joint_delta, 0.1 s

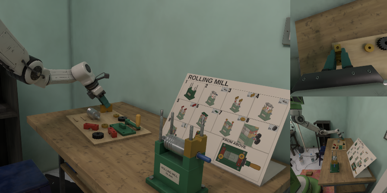R joints 20 48 24 38 -44 -59 -128, 874 -467 52, 13 -56 -82, -98 -22 0, 20. Torso joints 501. Base. Camera -355 -210 393, 91 -35 -23, -35 -93 4

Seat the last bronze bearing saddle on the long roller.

R498500501507502495495480 B500500500
